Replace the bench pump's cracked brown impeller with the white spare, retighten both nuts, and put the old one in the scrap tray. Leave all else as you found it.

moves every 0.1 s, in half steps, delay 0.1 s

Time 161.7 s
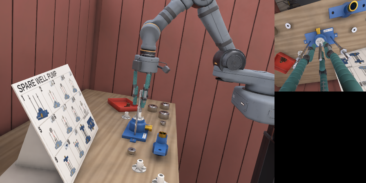C513 R511562493500600500537500407033e557451494

R500414500
R502416505
R511426528
R522438554501500498540
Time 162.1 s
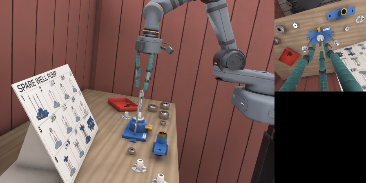C513 R512544495499600500537500407033e566446495

R531464581500500500540
R537488595498500499540
R540500601499500497537
R540502601
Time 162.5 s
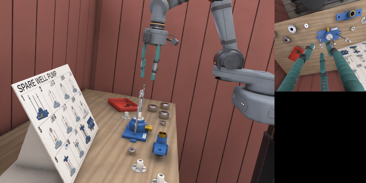C513 R521539518500600500537500407062e574443505

R541502600
R540500597
R539502599
R539504599
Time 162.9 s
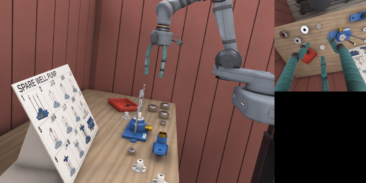C513 R529539537500600499537500407078e579443516

R539508599
R539510599
R539514600
R538520598
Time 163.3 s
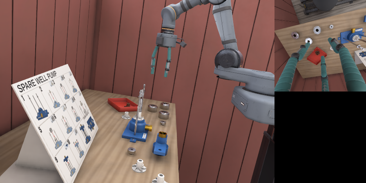C513 R538542559500600499537499407078e582444528

R539526596
R540532594
R537540591
R534548587
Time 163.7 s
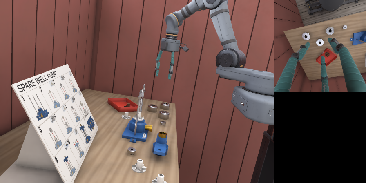C513 R546549580501600499537499407078e582448542

R531560581
R529572571
R523584557
R515590541
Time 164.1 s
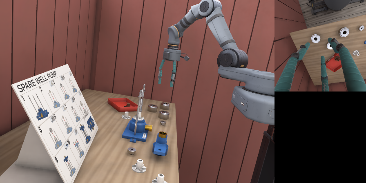C513 R553565595501600499537499407078e581457557

R508590524
R503584511
R501562503
R498538499
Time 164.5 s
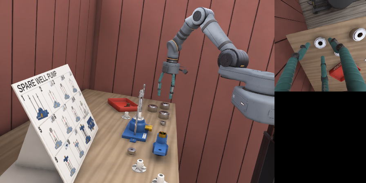C513 R554582599501600499537499407078e577466566

R499516497
R499504497
hold
hold
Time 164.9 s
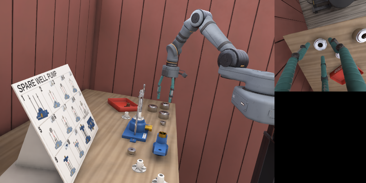C513 R554585599500600500537500407078e577467566

R500512500
R500524500
R500536500
R499538502
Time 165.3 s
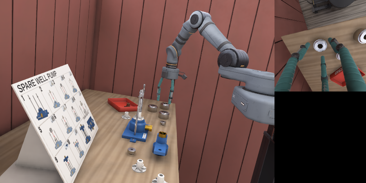C513 R554589599500600500537500407078e575470568

R500532500
R500524500
R500512500
hold
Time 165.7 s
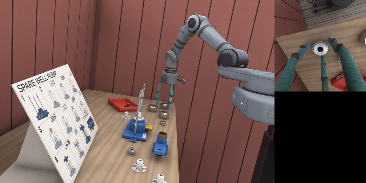C513 R554595599501600500537500407078e574474570

hold
R500500500499500502474
hold
R500500500500500500500
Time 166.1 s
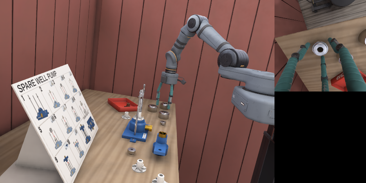C513 R554595599500600500537500407073e575474570

hold
hold
hold
hold
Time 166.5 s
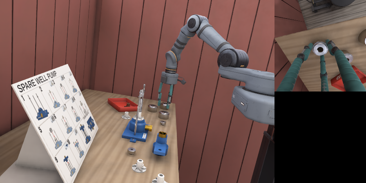C513 R554595599500600500537500407057e574474570

hold
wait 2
R500484500
R500466500
R500440500
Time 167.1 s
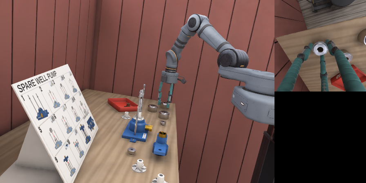C513 R554591599500600500537500407056e575471568

R500418500
R500402496
R498396490
R491396478
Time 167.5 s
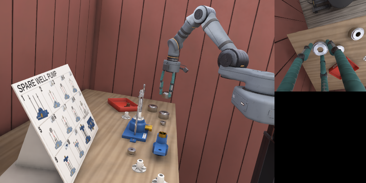C513 R554571598500600500537500407056e581459560

R485402463
R477412448
R471422434
R467436420
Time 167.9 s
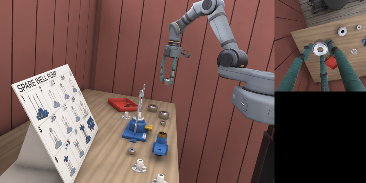C513 R549551587499600500537501407056e584450547

R464446412
R462458407
R461466404
R461474404
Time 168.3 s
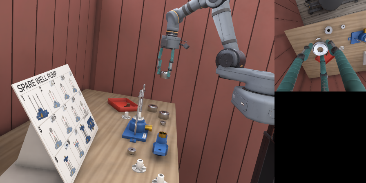C513 R540540565500600500537500407056e583445532

R460478403
R459484400
R461490401
R461492401
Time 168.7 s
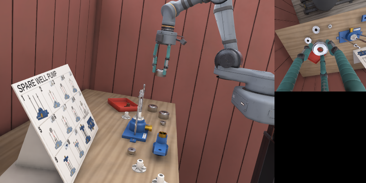C513 R532537545500600500537500407056e581443520

R461494401
R460496399
R460498399
R459500400
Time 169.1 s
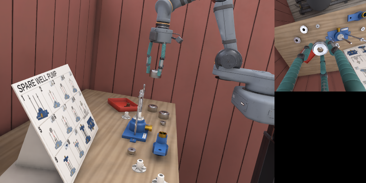C513 R523536523500600500537500407056e577443509

R459500400
R459500400
R461504404
R468528421
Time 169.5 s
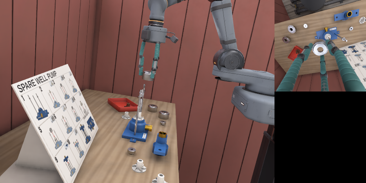C513 R514537501500600500537500407056e570444498

R475556443
R488570471
R496572494
R501574503
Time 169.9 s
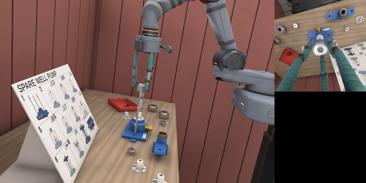C513 R510551493500600500537500407056e561448494

R503574504
R501574503
R501572503
R502562501
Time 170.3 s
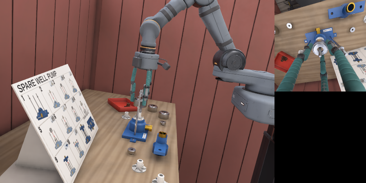C513 R511568493500600500537500407056e553453494

R502550501
R502538501
R500526500
R500514500
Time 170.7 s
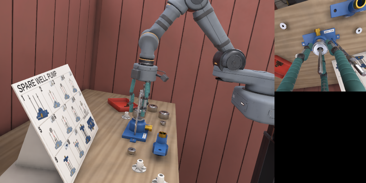C513 R511577493500600500537500407056e548457494

hold
R502498501
hold
R500500500
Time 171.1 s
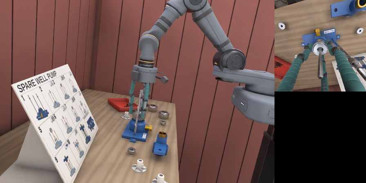C513 R511577493500600500537500407056e548457494

R500510500
R500516500
R500512500
hold
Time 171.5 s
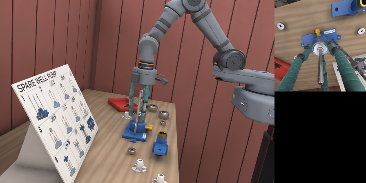C513 R511580493500600500537500407057e546459494

hold
R500502500500500500515
hold
hold
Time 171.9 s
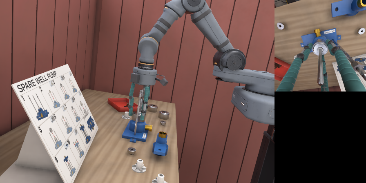C513 R511580493500600500537500407064e546459494

hold
hold
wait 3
R500484500
R500466500
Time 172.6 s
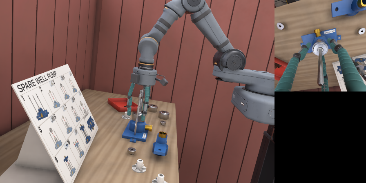C513 R511580493500600500537500407072e547458494

R500442500
R500424500
R500414500
R500410500
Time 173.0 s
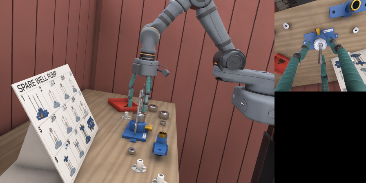C513 R511566493499600500537500407072e556451494

R500408500501500498500
R500410496
R506422471
R512438441501500498468
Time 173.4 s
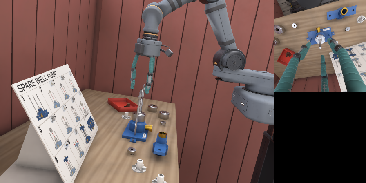C513 R511546492499600500537500407072e565446493

R516464412
R519488397
R520502394
R520506394
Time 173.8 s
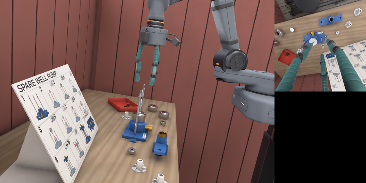C513 R514539473500600500537500407054e569444482

R521508392
R521510392
R520514394
R520518395
